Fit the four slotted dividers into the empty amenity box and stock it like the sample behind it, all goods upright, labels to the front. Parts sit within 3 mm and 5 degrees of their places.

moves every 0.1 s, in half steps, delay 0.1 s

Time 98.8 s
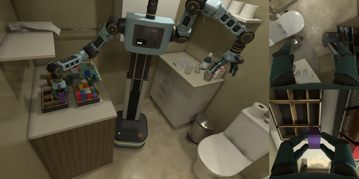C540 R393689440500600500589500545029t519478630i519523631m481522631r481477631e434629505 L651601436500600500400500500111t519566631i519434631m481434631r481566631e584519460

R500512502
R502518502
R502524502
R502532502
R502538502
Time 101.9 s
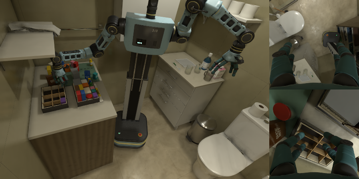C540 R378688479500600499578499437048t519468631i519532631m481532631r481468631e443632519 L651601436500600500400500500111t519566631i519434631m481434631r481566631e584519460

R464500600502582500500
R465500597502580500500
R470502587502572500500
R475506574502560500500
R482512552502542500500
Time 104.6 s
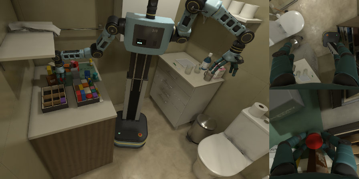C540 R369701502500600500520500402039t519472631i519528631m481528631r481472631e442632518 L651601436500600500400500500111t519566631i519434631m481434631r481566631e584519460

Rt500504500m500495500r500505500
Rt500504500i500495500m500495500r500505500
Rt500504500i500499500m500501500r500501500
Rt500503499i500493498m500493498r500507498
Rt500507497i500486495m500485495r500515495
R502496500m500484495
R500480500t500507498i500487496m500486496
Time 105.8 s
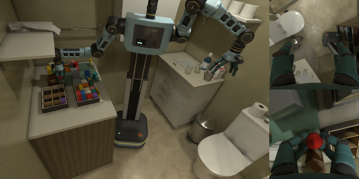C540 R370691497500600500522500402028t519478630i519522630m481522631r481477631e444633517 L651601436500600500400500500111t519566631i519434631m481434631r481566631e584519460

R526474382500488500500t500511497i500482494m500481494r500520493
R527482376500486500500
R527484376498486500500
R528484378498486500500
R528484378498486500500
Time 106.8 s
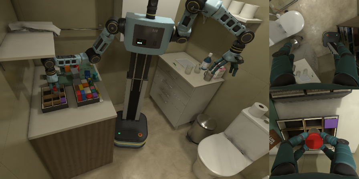C540 R381683445500600501541501409028t519478630i519522630m481522631r481477631e440632492 L651601435500600500400500500111t519566631i519434631m481434631r481566631e584519460

R515504439
R510510465500496500500
R506508487
hold
hold
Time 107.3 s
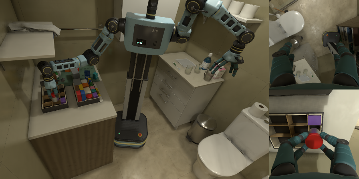C540 R383684434500600501544501410028t519478630i519522630m481522631r481477631e439631486 L651601435500600500400500500111t519566631i519434631m481434631r481566631e584519460

R502498502498500500500
hold
hold
hold
hold
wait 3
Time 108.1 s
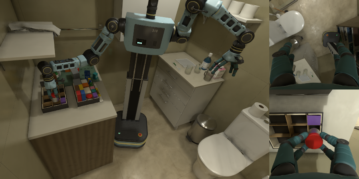C540 R383684434500600500544500410028t519478630i519522630m481522631r481477631e439631486 L651601435500600500400500500111t519566631i519434631m481434631r481566631e584519460

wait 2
R504502502
R504506502502500502500
R504520502
R504528500
R502530500
R502526502
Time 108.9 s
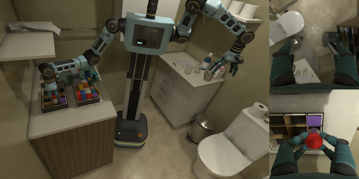C540 R383689434500600501544501410028t519478630i519522630m481522631r481477631e440631486 L651601435500600500400500500111t519566631i519434631m481434631r481566631e584519460

R502522502
R502524502
R502532502
R502540502
R502540502
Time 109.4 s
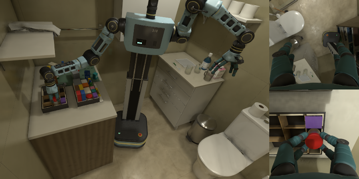C540 R383695434499600501545501410028t519478630i519522630m481522631r481477631e440631485 L651601436500600500400500500111t519566631i519434631m481434631r481566631e584519460

R502534502
R502520502
hold
hold
hold
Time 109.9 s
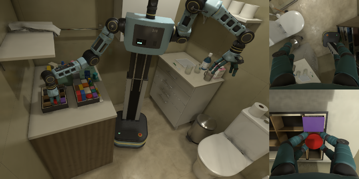C540 R383700434499600501544501410028t519478630i519522630m481522631r481477631e440630484 L651601436500600500400500500111t519566631i519434631m481434631r481566631e584519460

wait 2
R502500502t500505499i501491498m501491497r501510497
Rt499500500i500499500m500501500r500499500
Rt500498500i500502500m500502500r500498500
R502496502t500496500i500504500m500504500r500496500
R502490502t500494500i500506500m500507500r500494500
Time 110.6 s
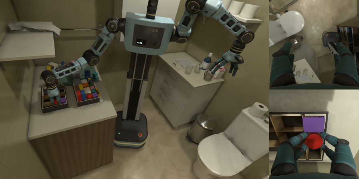C540 R383701434499600501544501410032t519476630i519524631m481524631r481475631e440630484 L651601436500600500400500500111t519566631i519434631m481434631r481566631e584519460

R502482502t500493500i500507500m500507500r500494500
R502470502t500496501i500504500m500505500r500496500
R502458504m500502500
R506448521500504500500
R513444542500510500500
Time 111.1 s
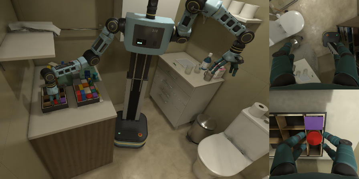C540 R383694435499600501544501410044t519470631i519530631m481530631r481470631e440631486 L651601435500600500400500500111t519566631i519434631m481434631r481566631e584519460

R522454573500520500500
R531466600498526500500
R534476619500530498500e555532579
R535480627500532498500
R533482627500534498500
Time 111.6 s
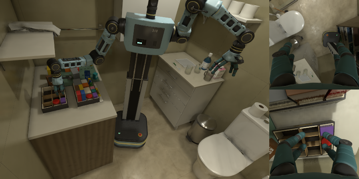C540 R389686455499600500527500404044t519470631i519530631m481530631r481470631e449638502 L651601436500600500400500500111t519566631i519434631m481434631r481566631e584519460

R531482629502534500500
R527482628502534498500
R521482629502534498500
R513484630500536498500
R507484632500536500500e541496545
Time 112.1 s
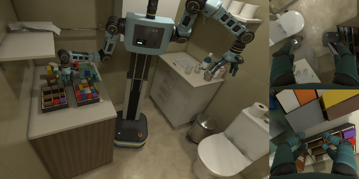C540 R394682482500600500502500400044t519470631i519530631m481530631r481470631e461639517 L651601435500600500400500500111t519566631i519434631m481434631r481566631e584519460

R501482631502536500500e532494538
R493482630502536500500
R485482629502536500500
R479482628500536500500
R477482624500534500500
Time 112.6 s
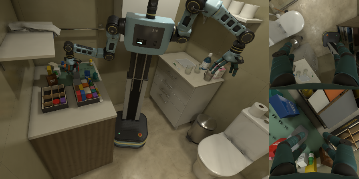C540 R392679507500600500478500402044t519470631i519530631m481530631r481470631e466638524 L651601435500600500400500500111t519566631i519434631m481434631r481566631e584519460

R476482620500534500500
R477488608502530500500
R481494590502526500500
R489504563502518500500
R493510539502512500500
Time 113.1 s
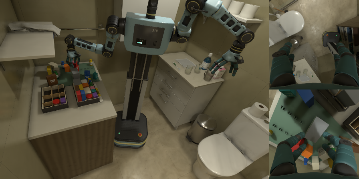C540 R387677531500600499455500410044t519470631i519530631m481530631r481470631e463634531 L651601436500600500400500500111t519566631i519434631m481434631r481566631e584519460

R498510520
hold
hold
hold
hold
hold
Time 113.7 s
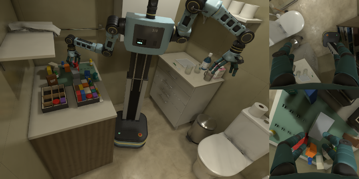C540 R387678534500600500453500412044t519470631i519530631m481530631r481470631e462634532 L651601436500600500400500500111t519566631i519434631m481434631r481566631e584519460

Re499504492
R500500498
hold
hold
hold
R502500502 B499499501
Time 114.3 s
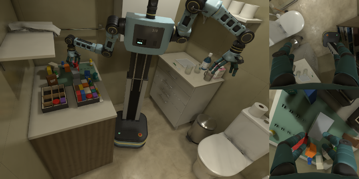C540 R387678533500600500453500412044t519470631i519530631m481530631r481470631e462634530 L651601436500600500400500500111t519566631i519434631m481434631r481566631e584519460

B492495501
B478489501
B464482501
B456478502
B455478502
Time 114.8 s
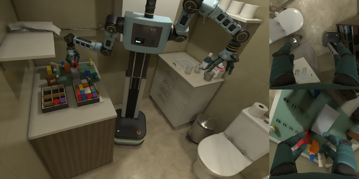C540 R381678545500600501454500411044t519470631i519530631m481530631r481470631e456634543 L646602448500600500400500500111t519566631i519434631m481434631r481566631e577519473

B462481502
B476488501
hold
hold
hold
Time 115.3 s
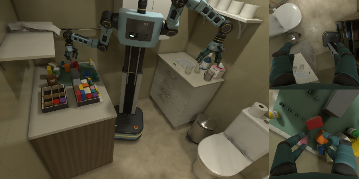C540 R374679557500600500454500411044t519470631i519530631m481530631r481470631e450635554 L639600462500600499400500500111t519566631i519434631m481434631r481566631e573519484

hold
hold
hold
hold
hold
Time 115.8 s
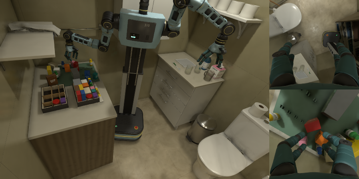C540 R374679557500600500454500411044t519470631i519530631m481530631r481470631e450634553 L639601461500600500400500500111t519566631i519434631m481434631r481566631e572519484

hold
hold
hold
hold
R496506520
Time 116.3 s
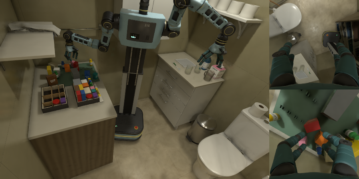C540 R375678555500600501454500411044t519470631i519530631m481530631r481470631e450634553 L640601460500600500400500500111t519566631i519434631m481434631r481566631e573519483

R491514537500500502500
R482530564
R474542581
R465548586
R464544580
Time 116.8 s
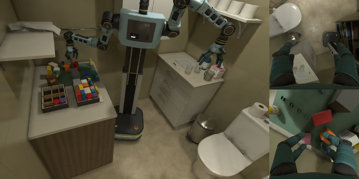C540 R371685568500600500454500411044t519470631i519530631m481530631r481470631e446631557 L640601460500600500400500500111t519566631i519434631m481434631r481566631e573519483

R470536563500500500500
R478526544
R489514523
R497504510502500500500
hold
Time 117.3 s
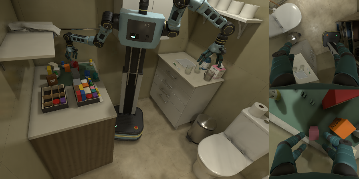C540 R366690577500600500454500411044t519470631i519530631m481530631r481470631e440628559 L639601460500600500400500500111t519566631i519434631m481434631r481566631e573519483

hold
hold
R502512500
R504524500
R504538500
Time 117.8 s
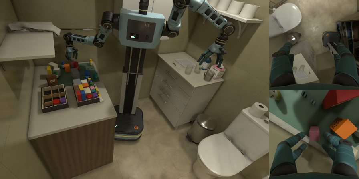C540 R366691577500600500454500411044t519470631i519530631m481530631r481470631e440628559 L640601460500600500400500500111t519566631i519434631m481434631r481566631e573519483

R502542500
R502538500
R502528500
R502516500
hold
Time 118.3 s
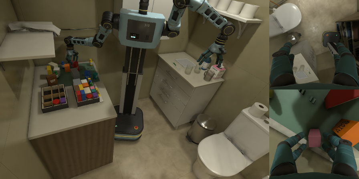C540 R366699577500600500454500411044t519470631i519530631m481530631r481470631e438628557 L640601460500600500400500500111t519566631i519434631m481434631r481566631e573519483

hold
hold
hold
R502500500
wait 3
Rt500505500i500495500m500495500r500505500
hold
Rt500505500r500505500
Rt500506500i500496500m500495500r500505500
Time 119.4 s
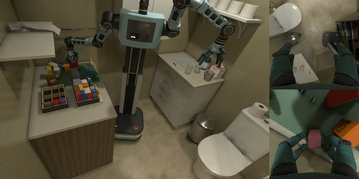C540 R366700577500600500454500411036t519474631i519526631m481527631r481473631e438628557 L640601460500600500400500500111t519566631i519434631m481434631r481566631e573519484

Rt500506500i500496500m500495500r500505500
Rt500506500i500496500r500505500
Rt499500500i500501500m500501500r500505500
Rt500503499i500497499m500496499r500503499
Rt500506498i500491498m500491498r500507498
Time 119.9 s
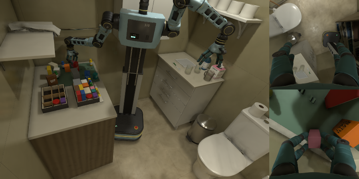C540 R366700577500600500454500411031t519478632i519525631m481525631r481478631e438628557 L640601460500600500400500500111t519566631i519434631m481434631r481566631e573519483

R502500500m500489498
R502498500i500491498r500507498
R505484493500498502500m500492498
R506468481
R506444465501500506500e533518494
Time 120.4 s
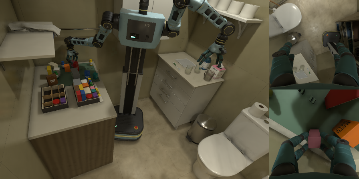C540 R366699577500600500454500411028t519479631i519523631m481523631r481478631e439628557 L640601460500600500400500500111t519566631i519434631m481434631r481566631e573519484

R508428451501500506500
R509416443503502508500
R510414435501502508500
R510424421499506510500
R511438409496512514500
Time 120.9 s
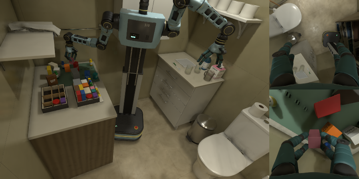C540 R368685567495600502454499411028t519479631i519523631m481523631r481478631e447632556 L640601460500600500400500500111t519566631i519434631m481434631r481566631e572519484

R511460393494520517500
R513480381494526519500e538536436
R512496374492528519500e540536424
R512504371492528519500
R514508371492528515500
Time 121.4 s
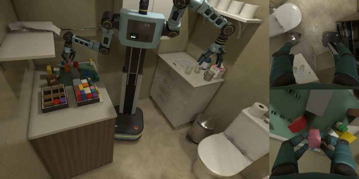C540 R370676541481598500441489420028t519479631i519523631m481523631r481478631e456640542 L640601460500600500400500500111t519566631i519434631m481434631r481566631e572519484

R516510371495526509500
R518512373496524503500
R520512373496522498500
R522512374497520494500
R522514376497520490500
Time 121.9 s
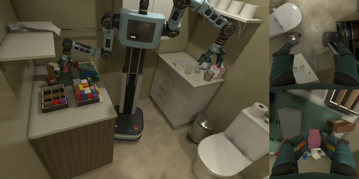C540 R373679515476597501428483432028t519479631i519523631m481523631r481478631e460642530 L640601460500600500400500500111t519566631i519434631m481434631r481566631e572519484

R522514376496518485500
R524514376496518483500
R524514376496516483500
R526514376496516483500
R523514378494516485500
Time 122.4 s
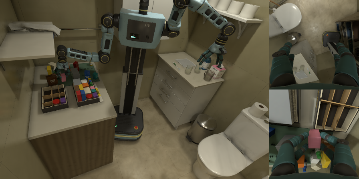C540 R379682488486599503418490443028t519479631i519523631m481523631r481478631e456642513 L640601460500600500400500500111t519566631i519434631m481434631r481566631e573519484

R523514382494516485500
R521516396494516487500
R517516413496512487500
R512518439497508492500
R504518464499504494500
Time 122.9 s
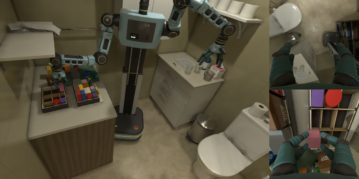C540 R384686463497600501411498454028t519479631i519523631m481523631r481478631e452637499 L640601460500600500400500500111t519566631i519434631m481434631r481566631e572519484

R504514484498502498500
hold
hold
hold
hold
